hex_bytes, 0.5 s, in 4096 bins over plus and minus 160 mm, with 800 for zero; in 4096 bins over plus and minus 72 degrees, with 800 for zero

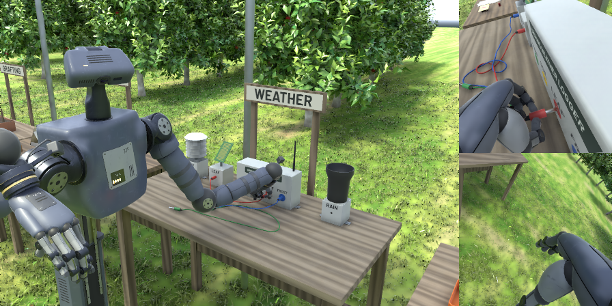R -293 408 610, 0 100 0, 89 0 -46, 96, tips 15 -12 123, 21 106 124, 4 106 125, -13 107 122, -28 104 102. L 158 768 1632, 29 91 30, 83 -8 -56, 2, tips 17 -34 106, 18 -57 108, 7 -45 64, -10 -42 57, -21 -41 52. Base. Camera 807, 0 32 95, 100 0 0

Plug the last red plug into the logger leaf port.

8008008008008008000008008008008008008008008008008008008008008008008CE81B860800800800FFF81379C7C681A8617B28008007EA8017F47F37FA7F37F3800800800
